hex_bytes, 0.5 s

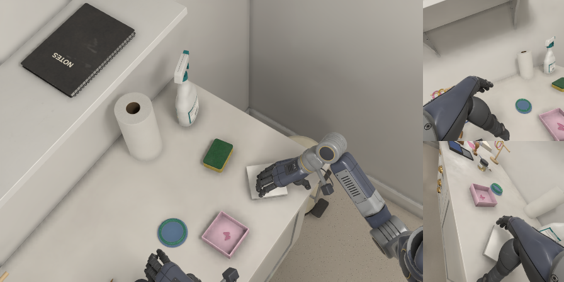R 136 1471 657, -1 100 0, -99 -1 -12, 96, tips 15 -24 116, 21 117 117, 4 118 118, -12 119 114, -28 116 94. L -148 1264 368, -6 88 47, 80 32 -50, 96, tips 15 12 123, 21 -106 124, 4 -106 125, -13 -107 122, -28 -104 102. Camera 1523, -5 87 49, 100 5 0

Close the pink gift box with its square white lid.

83482B7F47EF7EF9AD000800800800800800800800800800800800800800800800800800800800800800000800800800800800800800800800800800800800800800
